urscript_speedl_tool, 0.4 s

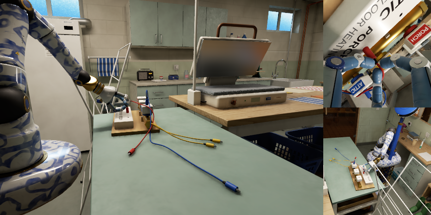R -182 207 943, 73 59 33, 46 -79 41, 12, tips 0 -14 133, 12 7 133, -12 7 133. Base. Camera 298, 0 23 97, 100 1 0

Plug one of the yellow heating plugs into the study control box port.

speedl(in_tool([-0.023, 0.012, -0.084, 0.03, -0.01, -0.06]), a=5)
rq_move(214)
set_thumb([0.000, -0.016, -0.001])
set_index([0.012, 0.006, 0.001])
set_middle([-0.011, 0.006, 0.001])
set_base([0.000, 0.000, 0.000])
